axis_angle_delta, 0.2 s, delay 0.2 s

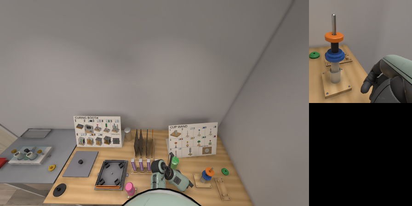R 387 -145 108, 37 -27 -89, -57 -82 1, 18, tips 22 29 128, 23 80 130, 8 52 89, -13 49 79. Head 9 40. Camera 113 13 979, 76 12 -64, 16 -99 0

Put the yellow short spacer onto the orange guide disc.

position: -0.9 5.9 -5.8; rotation: 0.44 -0.21 -0.87 1.4; gripper: 1.7; thumb: 0.0 0.2 0.1; index: 0.0 0.2 0.1; middle: 0.0 0.0 0.1; ring: 0.0 -0.1 0.1
